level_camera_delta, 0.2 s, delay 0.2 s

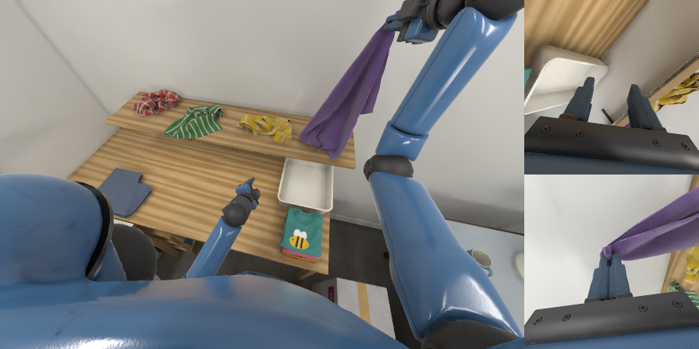R 321 144 554, -6 42 91, -11 90 -42, 5. L -36 646 390, 20 57 80, -36 -71 60, 50. Base. Camera 1716, 0 82 57, 100 0 0

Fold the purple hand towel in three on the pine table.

R500500500500500500501 L500500500 B500500500
